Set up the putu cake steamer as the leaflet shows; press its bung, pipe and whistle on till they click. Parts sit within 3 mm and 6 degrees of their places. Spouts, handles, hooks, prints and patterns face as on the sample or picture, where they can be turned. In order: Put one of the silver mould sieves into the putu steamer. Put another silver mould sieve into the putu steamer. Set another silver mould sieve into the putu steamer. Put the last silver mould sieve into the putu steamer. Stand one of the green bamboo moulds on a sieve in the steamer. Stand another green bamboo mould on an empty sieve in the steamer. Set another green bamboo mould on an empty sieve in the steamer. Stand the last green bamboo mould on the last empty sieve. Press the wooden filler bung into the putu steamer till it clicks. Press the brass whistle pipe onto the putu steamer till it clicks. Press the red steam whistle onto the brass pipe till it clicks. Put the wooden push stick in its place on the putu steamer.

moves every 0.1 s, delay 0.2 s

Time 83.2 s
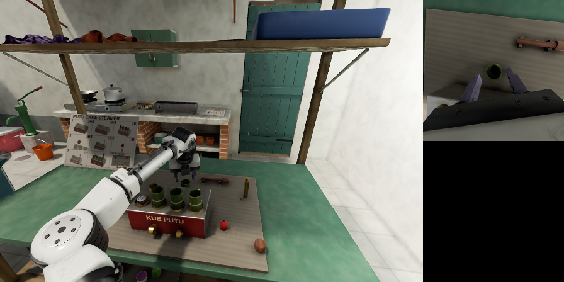C524 R471610405493594533598500522056e439570305 E520524

R499501500500500500500
hold
R500500500
R500504501
R500511502
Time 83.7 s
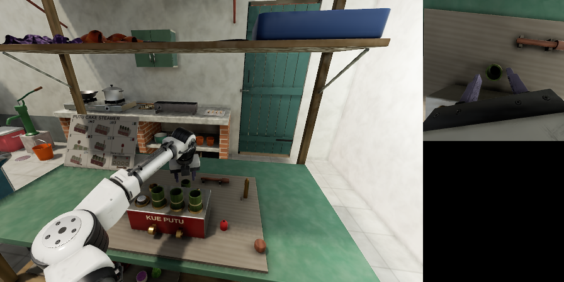C524 R471610405493594533598500522056e439571305 E520524

R499517503
R499516502
R499513502
R499512502
R500510502
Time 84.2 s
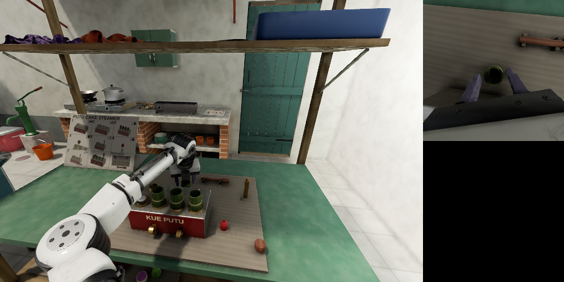C524 R471616406493594533598500522056e439574305 E520524

R500505501
hold
R500500500500500500479
hold
hold
hold
